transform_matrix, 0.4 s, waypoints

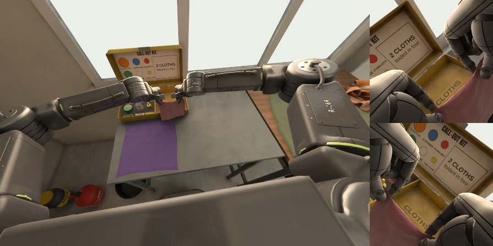R 557 -42 147, 1 16 -99, 98 21 4, 0, tips 13 31 105, 14 44 105, 5 38 54, -8 35 48, -18 35 44. L 557 46 147, 1 -15 -99, -98 21 -4, 0, tips 14 -35 104, 14 -49 105, 6 -37 54, -8 -35 48, -18 -35 43. Base. Head -9 56. Camera 125 -10 596, 55 -8 -83, -15 -99 0
right matrix: -0.209 0.978 0.009 0.557 0.966 0.205 0.156 -0.042 0.151 0.041 -0.988 0.147; gripper: 0.000; thumb: 0.013 0.031 0.105; index: 0.014 0.044 0.105; middle: 0.005 0.038 0.054; ring: -0.008 0.035 0.048; little: -0.018 0.035 0.044
left matrix: -0.210 -0.978 0.012 0.557 -0.967 0.206 -0.147 0.046 0.142 -0.042 -0.989 0.147; gripper: 0.000; thumb: 0.014 -0.035 0.104; index: 0.014 -0.049 0.105; middle: 0.006 -0.037 0.054; ring: -0.008 -0.035 0.048; little: -0.018 -0.035 0.043
base: 0.000 0.000 0.000
head: -0.149 0.981

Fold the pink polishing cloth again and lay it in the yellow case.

right matrix: -0.219 0.974 0.064 0.627 0.966 0.208 0.155 -0.042 0.137 0.096 -0.986 0.116; thumb: 0.013 0.039 0.102; index: 0.015 0.038 0.103; ring: -0.008 0.035 0.049; little: -0.018 0.034 0.045
left matrix: -0.217 -0.974 0.068 0.627 -0.967 0.205 -0.149 0.046 0.131 -0.098 -0.987 0.115; thumb: 0.013 -0.040 0.102; index: 0.014 -0.044 0.103; little: -0.018 -0.034 0.044
